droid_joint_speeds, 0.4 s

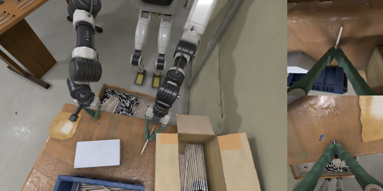R joints 126 -6 -130 24 -67 33 -52, 793 -169 15, 9 0 -100, 1 -100 0, 0. L joints 76 -9 -7 70 -2 -77 -2, 846 121 30, 55 -15 -82, 26 97 0, 0. Torso joints 310. Camera 1001 111 739, -46 -7 -89, -20 98 2

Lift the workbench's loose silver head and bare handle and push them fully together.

[0.06, 0.25, 0.42, 0.49, -0.12, -0.44, 0.08, 1.00, -0.02, 0.00, 0.00, -0.03, 0.00, 0.04, 0.00, 0.99, 0.000]
